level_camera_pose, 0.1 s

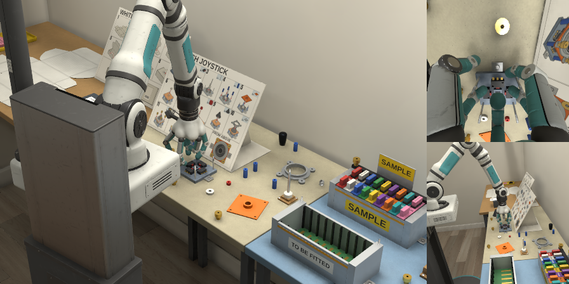R -74 1192 1872, -1 100 0, 98 1 -20, 58, tips 0 -61 147, 33 -10 147, 17 23 147, 12 -17 93, -28 -9 147. Base. Camera 2034, 0 52 86, 100 0 0
R481798718499600500598501480058t500500500i500500500m500500500r500500500l500500500 B500500500

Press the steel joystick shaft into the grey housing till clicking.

R482797718499600500598501480055i499501500m499498500r489515525l502501500
